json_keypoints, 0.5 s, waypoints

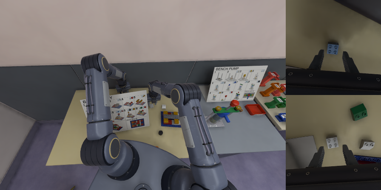R 516 125 56, 0 -1 -100, 48 -88 1, 46. L 524 380 57, 0 -1 -100, 66 -75 1, 46. Base. Camera 43 29 828, 55 21 -81, 35 -94 0
{"right": {"points": [516.3, 125.7, 176.2, 500.2, 153.5, 56.0, 531.7, 96.0, 56.4]}, "left": {"points": [523.9, 381.6, 176.9, 545.9, 355.6, 57.2, 502.2, 405.2, 56.7]}, "base": [0.0, 0.0, 0.000]}

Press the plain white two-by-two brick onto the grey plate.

{"right": {"points": [518.7, 130.6, 168.9, 500.6, 158.1, 48.9, 537.0, 103.6, 48.9]}, "left": {"points": [522.7, 384.0, 167.4, 543.8, 357.5, 47.6, 501.9, 408.7, 47.2]}}
